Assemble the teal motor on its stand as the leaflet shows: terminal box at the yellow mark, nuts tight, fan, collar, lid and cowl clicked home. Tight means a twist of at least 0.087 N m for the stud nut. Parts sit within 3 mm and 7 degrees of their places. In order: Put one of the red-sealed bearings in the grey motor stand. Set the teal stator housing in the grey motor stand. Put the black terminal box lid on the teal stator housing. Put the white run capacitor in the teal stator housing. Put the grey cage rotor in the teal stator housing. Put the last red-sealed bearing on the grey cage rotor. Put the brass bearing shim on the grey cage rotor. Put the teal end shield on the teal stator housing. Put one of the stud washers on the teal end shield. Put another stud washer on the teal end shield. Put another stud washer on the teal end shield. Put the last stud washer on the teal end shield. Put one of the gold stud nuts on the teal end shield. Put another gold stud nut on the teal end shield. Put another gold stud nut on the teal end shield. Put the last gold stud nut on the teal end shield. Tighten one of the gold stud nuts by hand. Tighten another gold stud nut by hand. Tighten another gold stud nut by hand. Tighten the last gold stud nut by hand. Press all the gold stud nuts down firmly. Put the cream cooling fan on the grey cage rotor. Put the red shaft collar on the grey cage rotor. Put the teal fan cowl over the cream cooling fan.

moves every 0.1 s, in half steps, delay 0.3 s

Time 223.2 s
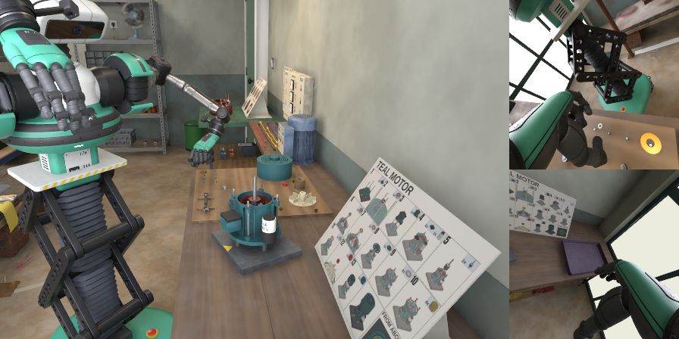C520 R419527390499600501580501440096t515488623i521606624m504606625r487607622l472604602e328518381 L447616579500600499572500569026t516481606i517425608m506456574r490460566l478461560e400526614

L496508528502510502500
hold
hold
L500500500
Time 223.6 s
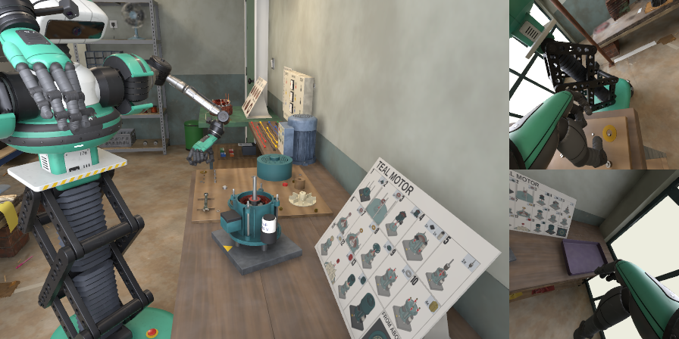C520 R419527390499600501580501440096t515488623i521606624m504606625r487607622l472604602e328518381 L444621594500600499584500554026t516481606i517425608m506456574r490460566l478461560e400526614

hold
hold
hold
L500500500
hold
